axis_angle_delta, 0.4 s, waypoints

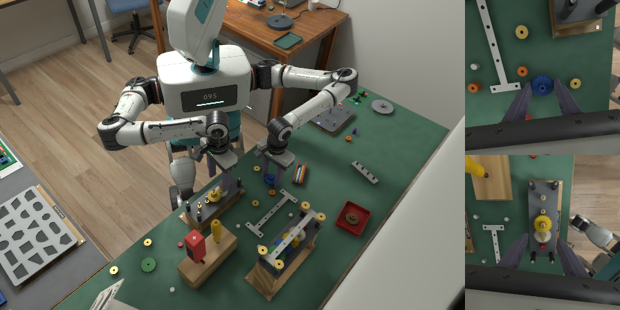R 423 -29 131, 0 0 -100, -91 -42 0, 64. L 384 177 31, 0 0 -100, -84 -54 0, 49. Base. Camera 1070 -160 1029, -63 17 -76, 24 97 2

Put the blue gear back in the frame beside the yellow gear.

right position: 4.9 -7.4 1.2; rotation: -0.01 0.00 -1.00 30.0
left position: 0.8 -3.0 7.0; rotation: 0.06 -0.36 -0.93 0.4; gripper: 4.0
base: 0.0 0.0 0.0
